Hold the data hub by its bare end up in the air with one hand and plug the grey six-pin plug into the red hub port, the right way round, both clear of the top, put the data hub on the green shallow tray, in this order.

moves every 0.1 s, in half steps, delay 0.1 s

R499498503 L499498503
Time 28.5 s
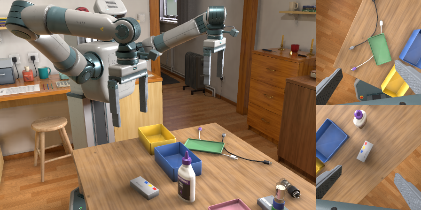C519 R479585466500600500447500415128e398510492 L560580557500600500446500416128e563525642

hold
R496496501
R496494500
R493494499497502499500
R488492496497504499500
R485492495497504499500
R480490493497506499500
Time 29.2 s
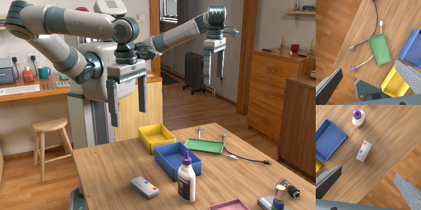C519 R478585465500600500446500416128e396510492 L560580557500600500446500416128e563525642

R478490489497506497500e484498504
R473490487497508497500e479498506
R471488488497508497500e476498505
R469488487497508497500e474502504
R466488485496508495500e472502505
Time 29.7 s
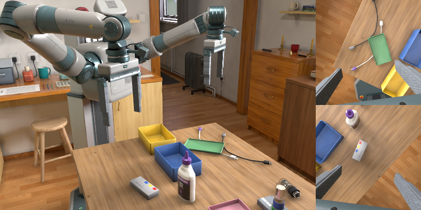C519 R473583463502600498442499419128e391510493 L560580557500600500446500416128e563525642

R463488483496510495500e468504506
R460488481496510495500e466506507
R458488482496512495500e465508505
R457492483496512495500e462510507
R457492483496512495500e459512506
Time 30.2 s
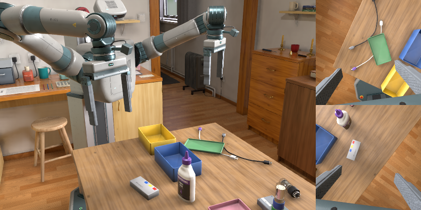C519 R465581458506600494435499424128e382511495 L560580557500600500446500416128e563525642

R455494484496512495500e459514506
R455496484497512493500e457516506
R454500486497514493500
R454502486497514493500
R454504488497514493500e457526506
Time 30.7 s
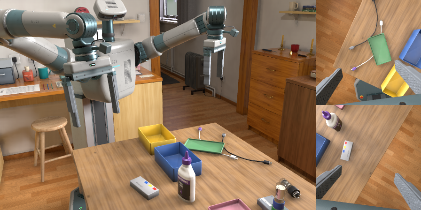C519 R455580453511599491428502431128e370515497 L560580557500600500446500416128e563525642

R457508489499512492500e459528506
R460510490499512492500
R465512493501512491500
R467516494501512491500
R471520497501510491500
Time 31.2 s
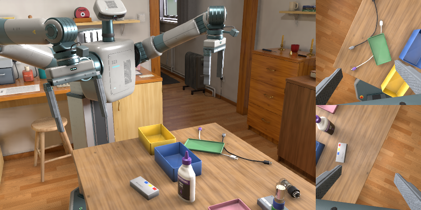C519 R445583450517598489422506438128e359523498 L560580557500600500446500416128e563525642

R476522499501510491500
R482522498500508489500e469548497
R487524501500508489500e472556494
R494526502500508489500e477558492
R500528506502506488500e485560489
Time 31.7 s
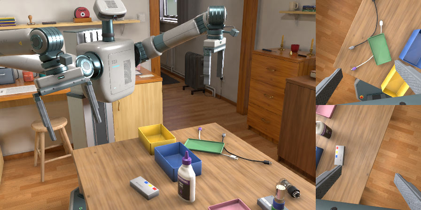C519 R440588449524596488418514444128e350533499 L560580557500600500446500416128e564525642

R509526507502504488500e488560487
R514524509502502488500e494560485
R522524511500502489500e500560483
R529522512500502489500e505560481
R534520515500500489500e508554482
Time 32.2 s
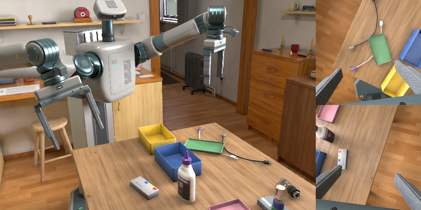C519 R443594450533594488418522447128e346546497 L560580557500600500446500416128e563525642

R539518517501500491500e512552480
R540518520501498491500e517554478
R540518520501498493500e521554477
R539520523502498495500e523546478
R538520526503498497500e525540477
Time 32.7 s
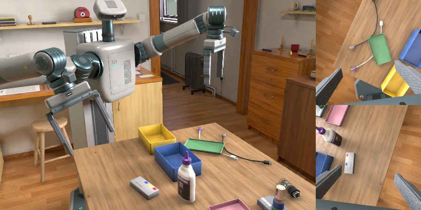C519 R450599453539591489420528447128e348557494 L560580557500600500446500416128e563525642

R539518528503498497500e526532479
R540516529504496499500e529526480
R540514529e532522477
R540510529502496499500e533520476
R542506529500496500500
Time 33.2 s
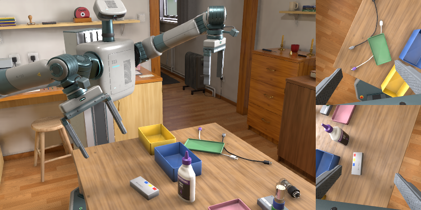C519 R460604459541591492421531446128e354564489 L560580557500600500446500416128e563525642

R540504529498496501500
R538502530498496501500
R538500530499496503500e538502481 Le498502494
R536496531497494503500e538496481
R536494531495494504500e543492483
